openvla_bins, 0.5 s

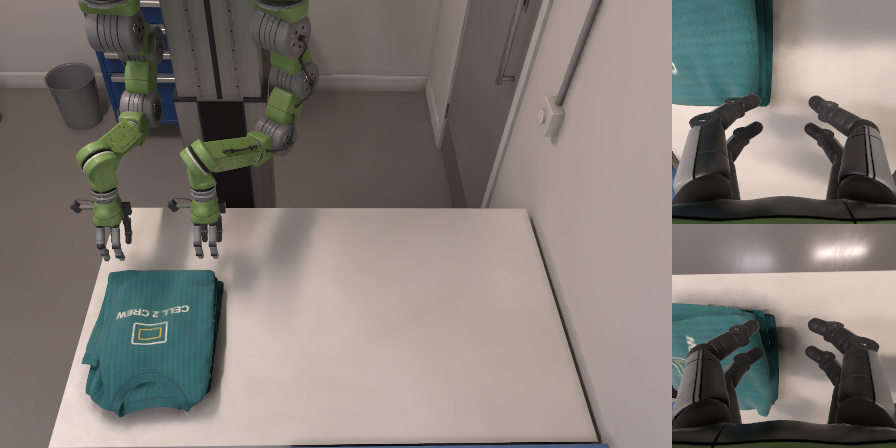R -560 60 1580, -2 82 57, -4 -57 82, 54, tips 19 -35 147, 18 35 147, -18 34 147, -18 -35 147. L -325 55 1591, -2 83 56, -3 -56 83, 53, tips 18 35 147, 18 -35 147, -18 -34 147, -18 34 147. Base. Camera 1336, 3 -66 -75

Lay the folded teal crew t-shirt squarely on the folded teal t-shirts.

115 117 124 133 132 130 121 128 125 128 128 131 128 128 131 128 128 125 128 142 115 127 133 135 133 120 128 131 128 128 125 128 128 125 128 128 131 128 128 128 128
